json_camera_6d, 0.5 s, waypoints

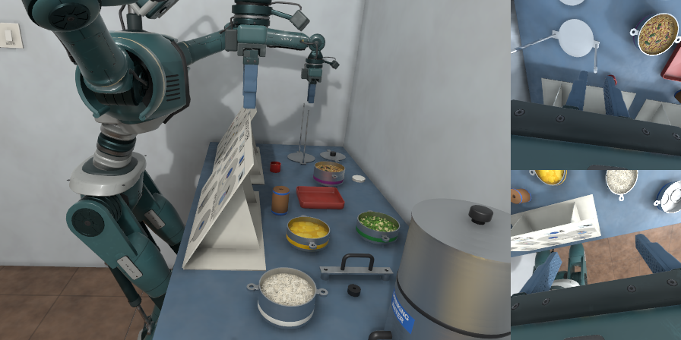R -12 -140 656, -5 93 38, 4 38 -92, 110. L 215 -276 1369, -5 92 38, -1 38 -92, 25. Base. Camera 521, 5 -93 -38
{"right": {"position": [-0.012, -0.140, 0.656], "rotation": [0.998, 0.027, 0.057, 0.042, 0.378, -0.925], "gripper": 0.110}, "left": {"position": [0.215, -0.276, 1.369], "rotation": [0.999, 0.046, 0.013, -0.005, 0.382, -0.924], "gripper": 0.025}, "base": [0.000, 0.000, 0.000]}

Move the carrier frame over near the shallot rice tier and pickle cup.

{"right": {"position": [-0.012, -0.140, 0.656], "rotation": [0.998, 0.028, 0.057, 0.042, 0.378, -0.925], "gripper": 0.110}, "left": {"position": [0.210, -0.203, 1.399], "rotation": [0.999, 0.047, 0.008, -0.011, 0.382, -0.924], "gripper": 0.024}, "base": [0.000, 0.000, 0.000]}
